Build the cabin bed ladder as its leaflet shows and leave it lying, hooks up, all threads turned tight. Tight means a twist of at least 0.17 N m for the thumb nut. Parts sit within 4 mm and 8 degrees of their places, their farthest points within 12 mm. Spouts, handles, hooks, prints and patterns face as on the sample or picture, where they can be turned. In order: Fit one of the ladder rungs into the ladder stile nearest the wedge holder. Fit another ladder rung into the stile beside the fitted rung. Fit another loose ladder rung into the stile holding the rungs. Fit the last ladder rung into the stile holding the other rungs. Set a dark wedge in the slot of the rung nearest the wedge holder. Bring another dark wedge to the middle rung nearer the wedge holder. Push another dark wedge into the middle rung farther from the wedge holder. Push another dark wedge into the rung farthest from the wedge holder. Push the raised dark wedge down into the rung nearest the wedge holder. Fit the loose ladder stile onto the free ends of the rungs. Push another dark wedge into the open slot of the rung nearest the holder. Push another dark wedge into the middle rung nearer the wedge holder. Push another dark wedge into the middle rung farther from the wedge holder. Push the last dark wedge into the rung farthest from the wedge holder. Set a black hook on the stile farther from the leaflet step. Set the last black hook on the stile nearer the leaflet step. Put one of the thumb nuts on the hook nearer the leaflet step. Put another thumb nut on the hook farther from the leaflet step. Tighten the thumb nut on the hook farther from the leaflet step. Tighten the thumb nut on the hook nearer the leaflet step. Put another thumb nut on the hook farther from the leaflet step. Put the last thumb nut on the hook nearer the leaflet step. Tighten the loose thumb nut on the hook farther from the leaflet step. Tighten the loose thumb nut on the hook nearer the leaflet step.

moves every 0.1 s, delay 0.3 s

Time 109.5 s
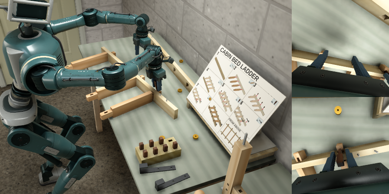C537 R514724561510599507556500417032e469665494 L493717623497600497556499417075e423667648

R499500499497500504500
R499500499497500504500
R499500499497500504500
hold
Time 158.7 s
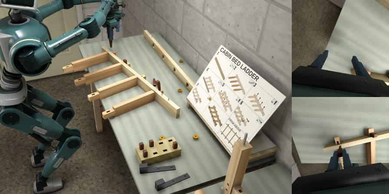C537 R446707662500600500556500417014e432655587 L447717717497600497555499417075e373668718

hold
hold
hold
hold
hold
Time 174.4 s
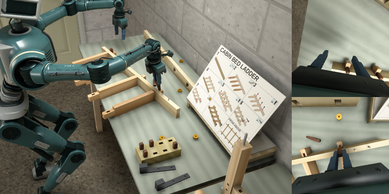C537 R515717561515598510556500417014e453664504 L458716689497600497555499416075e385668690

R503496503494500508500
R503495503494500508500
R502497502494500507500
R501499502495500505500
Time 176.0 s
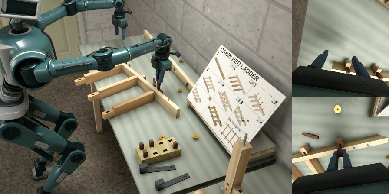C537 R516716563491599495556500417014e455666530 L458717689497600497555499416075e385668690

R500522499
R500521499
hold
R500519499
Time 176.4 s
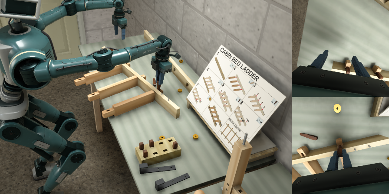C537 R516718563492599494556500417014e455668531 L458716689498600497555499416075e385668690

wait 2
R500510499500500501500
R500503500500500500512e501495496
R500501500e500495497
hold
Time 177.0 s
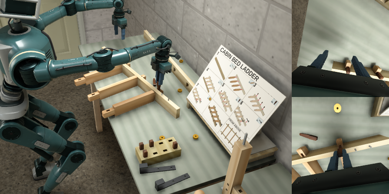C537 R516719563492599494556499417014e455668531 L458716689498600497555499416075e385668690

hold
hold
hold
R500491500
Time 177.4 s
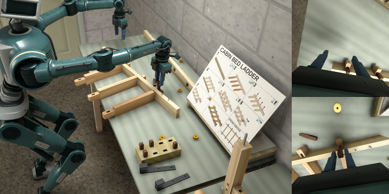C537 R516719563492599494556499417026e455667529 L458716689497600497555499416075e385668690

R500483500500500499500
R501487500502500497500
R501496500504500496500
R500499500505500495500
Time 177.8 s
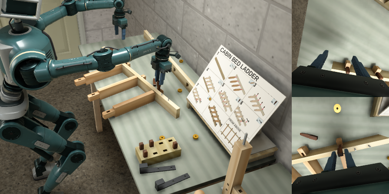C537 R516717563492599494556499417026e455666530 L458716689497600497555499416075e385668690

R500499500504500495500
hold
hold
hold
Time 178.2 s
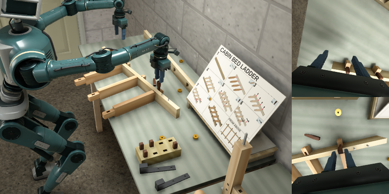C537 R516714563499600499556500417026e455663522 L458716689497600497555499416075e385668690

R500500501501500500474
hold
hold
hold
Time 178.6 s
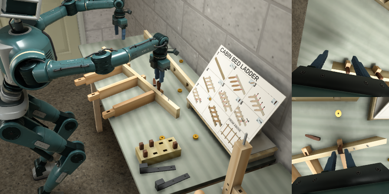C537 R516714563500600500556500417026e455663519 L458716689497600497555499416075e385668690

hold
hold
hold
hold
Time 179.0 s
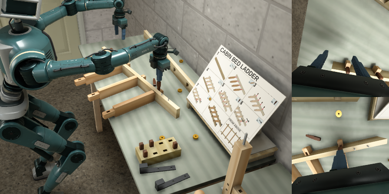C537 R516714563500600501556501417000e455663519 L458716689497600497555499416075e385668690

R500506500
R500511500
R500513499
R499518499
R500523499499500501500
R500528499
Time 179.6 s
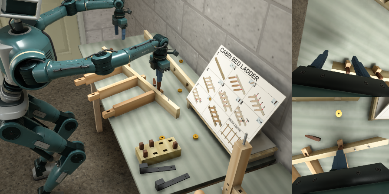C537 R516715563500600501556501417000e455664519 L458716689497600497555499416075e385668690

R500533498
R500535498
R501534498
R500534498
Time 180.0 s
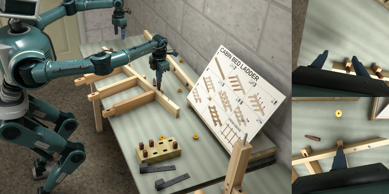C537 R516717563502600501555500417000e455665519 L458716689498600497555499416075e385668690

R500535498
R500534498
R500532498
hold
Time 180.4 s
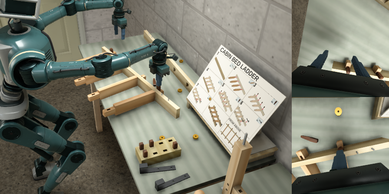C537 R516722563501600501556500417000e456668518 L458716689498600497555499416075e385668690

hold
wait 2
R500524498e500506498
R500516498499500502531e499502498
R500503498e499499498
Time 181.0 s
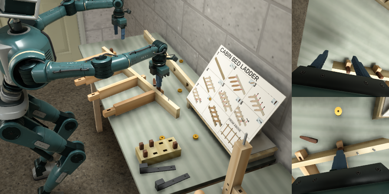C537 R516723563502600501556500417000e456668518 L457716689498600497555499416075e385668690

R500491498e499493499
R501484499
R501482500
R500491500
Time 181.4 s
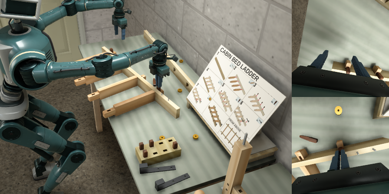C537 R516723563500600500556500417011e456667518 L458717689497600497555499416075e385668690

hold
hold
R500498507502493497500
R499496515504484495500
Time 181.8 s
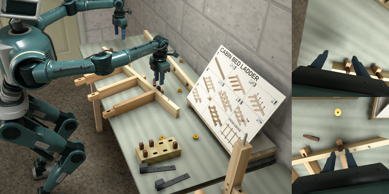C537 R516717562500600500556500417031e455664519 L458716689497600497555499416075e385668689

R498496523507477493503
R498498529509471491500
R497500532511468492500
R496500532512468494500e501505499
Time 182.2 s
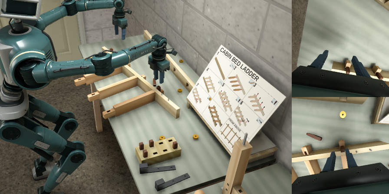C537 R516716565503600503565500424031e455664517 L458716689497600497555499416075e385668690

R494500533513468495500
R493502533513468496500
R494515527511473498500
R495528521509479500500
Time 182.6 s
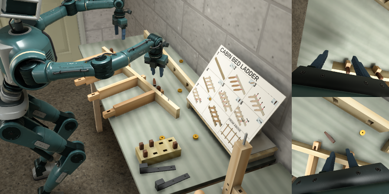C537 R515715579509597523592500462034e455666515 L458716689497600497555499416075e385668690

R497530512506488500500
R499524504502496500500
R500513500
hold
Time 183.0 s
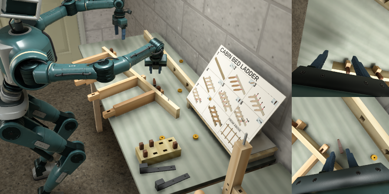C537 R512721591499591541600500502034e456674519 L458716689497600497555499416075e385668690

R500501499
hold
hold
hold
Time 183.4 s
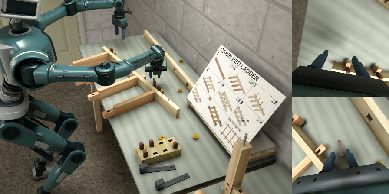C537 R512728592498590543600500506034e456678520 L458716689497600497555499416075e385668690

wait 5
R500507501
R500514501
R500516501
R500514500
R500513500
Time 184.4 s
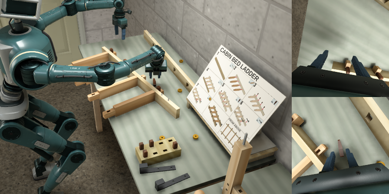C537 R512729592498590543600500506034e456678520 L458716689497600497555499416075e385668690

R501511500
R500511500
R500510500e499501500
R500506500
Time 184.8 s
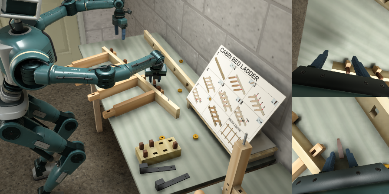C537 R512736592497590543600500506034e456682521 L458716689497600497555499416075e385668690

hold
hold
R500500500500500500466
hold
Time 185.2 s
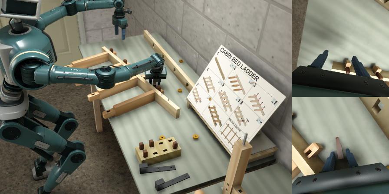C537 R512739592498590543600500506034e456683521 L458716689497600497555499416075e385668690

hold
hold
hold
hold
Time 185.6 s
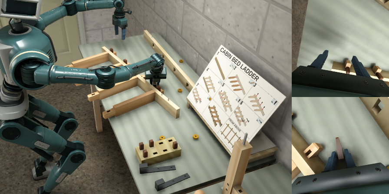C537 R512740592498590543600500506022e456683521 L458716689497600497555499416075e385668690

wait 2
R500488500
R500474500
R501461499500501500500
R503454497500504500500
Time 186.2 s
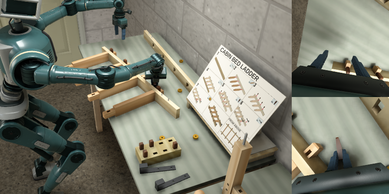C537 R512740592498590543600500506014e456683521 L458716689497600497555499416075e385668690

R510458493500515500500
R518468488499527500500e499477490
R523482485499533500500
R523492484500534500500
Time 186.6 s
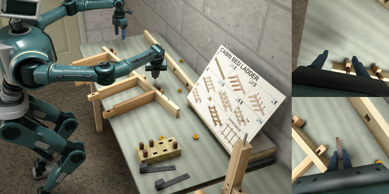C537 R512724592499590543600500503014e456676519 L458716689497600497555499416075e385668690

R523498484500535500500
R523500482500535500500
R521500482500535500500
R519500481499535501500e499491507
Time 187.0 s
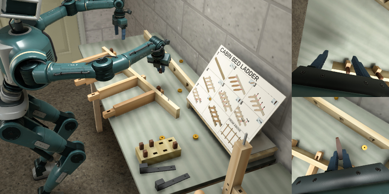C537 R521714586518591538591500458014e456669515 L458716689497600497555499416075e385668690

R517500480499535502500e499490511
R513499478499535502500
R506499474499534504500
R499499472499534507500
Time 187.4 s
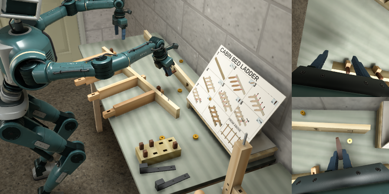C537 R531715578534591523556500417014e455666516 L458716689497600497555499416075e385668690

R489497475500533510500
R479496480501532514500
R471494488504529518500
R465492498506527521500
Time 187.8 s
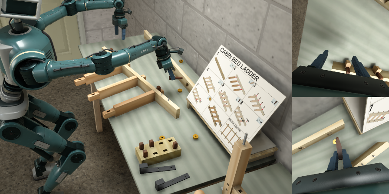C537 R534714566534594503506501400014e455664520 L458716689497600497555499416075e385668690

R462491508509523523500e500498506
R460491518513521525500e500500504
R462491527516519525500
R465492533518516525500
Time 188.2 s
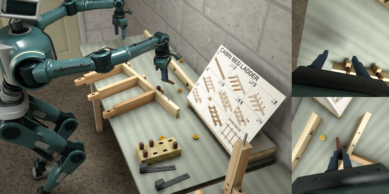C537 R522711561508600498461501408014e455662521 L458716689497600497555499416075e385668690

R469493536521514525500
R474494537523513524500
R479495537524512523500
R484497536524511521500
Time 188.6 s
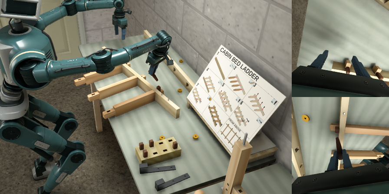C537 R505707572473594523436500423014e455664522 L458716689497600497555499416075e385668690

R488506534524510519500e500530493
R491516529522509516500e498536493
R494521518514505510500e497532498
R498520507506502504500
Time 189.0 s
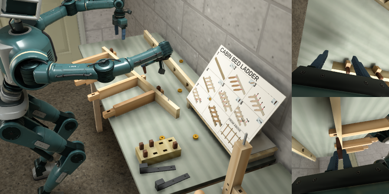C537 R495705588452565559423500437014e456675520 L458716689497600497555499416075e385668690

R500512502
hold
hold
hold
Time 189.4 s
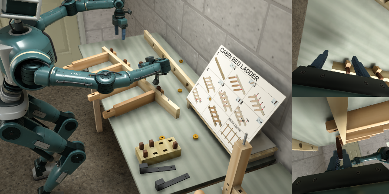C537 R493713597449542575417500444014e455688519 L458717689497600497555499416075e385668690

hold
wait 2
R499505499
R499509499501500500500
R500510499
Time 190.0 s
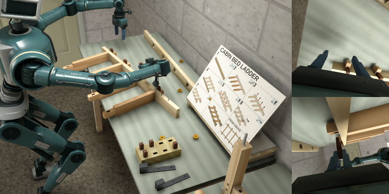C537 R493714597449542575417501444014e455688519 L458716689497600497555499416075e385668689

R500509500
R499510500
R500510500
R500513500
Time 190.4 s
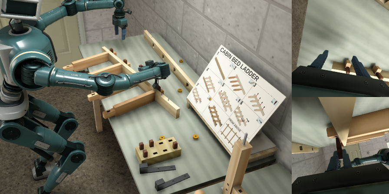C537 R493717596449542575417501444014e455690519 L458716689497600497555499416075e385668689

R500516500
hold
R499512501
hold
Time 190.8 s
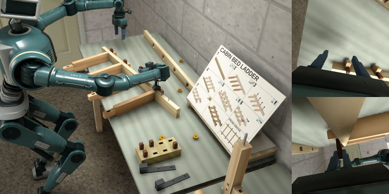C537 R493719596449540576417502444014e455691520 L458716689497600497555499416075e385668689

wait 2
R499506500498500500500
R500501500500500500516
R500500500
hold
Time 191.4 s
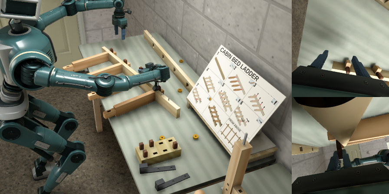C537 R493720596449540576417502444014e454692520 L458716689497600497555499416075e385668689

hold
hold
hold
hold
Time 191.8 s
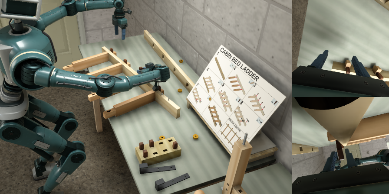C537 R493720596449540576417503444030e454692520 L458716689497600497555499416075e385668690

hold
R500500499
hold
R500500500
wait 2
R503491496
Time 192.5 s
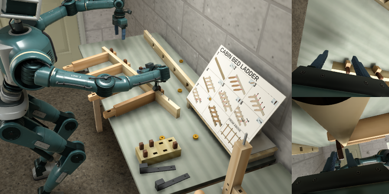C537 R493720596449540576417502444030e454692519 L458716689497600497555499416075e385668689

R505483493499500499500
R504484494493500495500
R501490498487500492500
R500494500482501489500
R499498501480501487500
